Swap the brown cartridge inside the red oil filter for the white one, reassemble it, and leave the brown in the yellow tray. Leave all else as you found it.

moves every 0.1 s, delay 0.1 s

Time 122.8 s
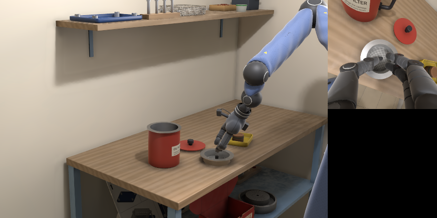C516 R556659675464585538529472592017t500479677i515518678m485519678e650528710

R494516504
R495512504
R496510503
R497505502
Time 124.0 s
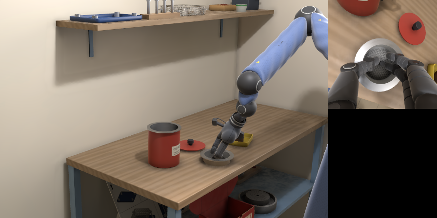C516 R553668678464586536528473592013t500482676i515518678m485517678e647535713

Rt500504500i500496500m500495500
Rt500499500i500496500m500501500
Ri500496500m500501499
Ri500496500
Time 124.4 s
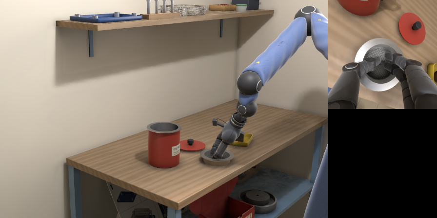C516 R554668678464586536528473592007t500484677i515514678m485514679e647535713

Ri500496500
Ri500496500
Rt500502500i500499500m500499500
Rt500508497i500496498m500494498
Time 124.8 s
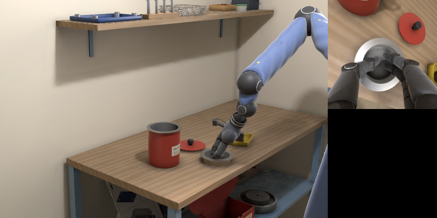C516 R554668678464586536528473592006t500483676i515509678m485515678e647535713

Rt500513495i500492496m500490497
R499493499t500513494i500492496m500489496
R499484499i500494497m500488496
R495471501501499501500t500510496
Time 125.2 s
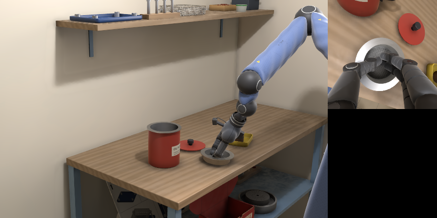C516 R553667678464586536528473592000t500488675i515502674m485515678e647535713

R489460504500498500500m500487495e519481496
R484454507500497500500e521478494
R482451509500497500500e522480494
R481451509500497500500e520484495
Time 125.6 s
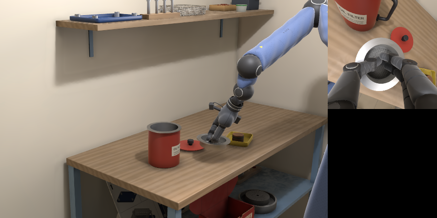C516 R548650681463586536525472593000t500488675i515502674m485515678e653526710

R480450509500496500500e518484495
R477454511500496500500e513486495
R472459514500496500500e506491495
R465470518500496500500e496498497
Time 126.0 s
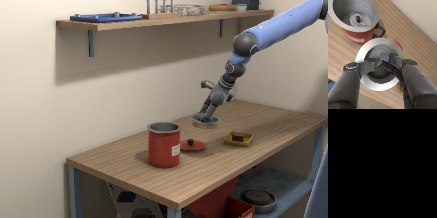C516 R539630686461586533520473594000t500488675i515502674m485515678e660518707

R459483521501496500500e486504500
R455494523501496501500e478509501
R454500523500497501500e476512502
R459502521500497501500e476512502
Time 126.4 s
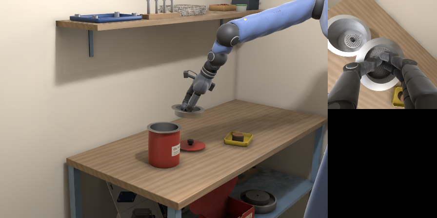C516 R521625696460586531514473595000t500488675i515502674m485515678e654518706

R466502518501497501500e480511502
R477500511
R490500504
hold
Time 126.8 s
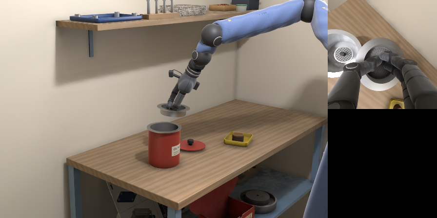C516 R508626703459586529511473596000t500488675i515502674m485515678e645521706

hold
hold
hold
R496499483
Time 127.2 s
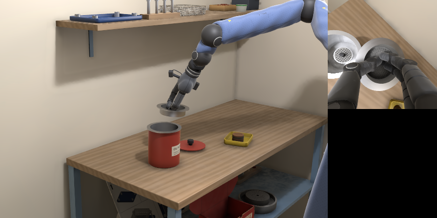C516 R508626703458586530511472595000t500488675i515502674m485515678e645521706

R492499468501500499500
R489499458502500498500m500486494
R488500456502500497500
R488500455501500497500e467491480
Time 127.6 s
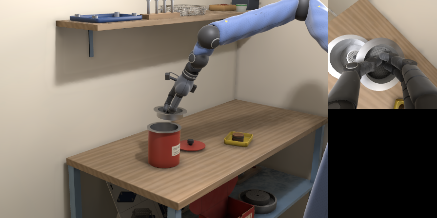C516 R504626690460586531511471595000t500488675i515502674m485515678e637519702

R489501457501500497500e468492479
R492506465e473498485
R494513474500500498500e478504492
R497518486500500499500
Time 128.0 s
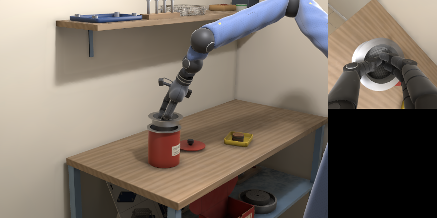C516 R500629674463587532510469595000t500488675i515502674m485515678e624515694

R499518495
R501515499
R501511499
R500506499
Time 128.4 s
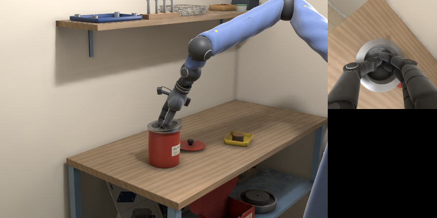C516 R500637672463587532510469595000t500488675i515501674m485514678e619519693

hold
hold
R499499497
R498499497
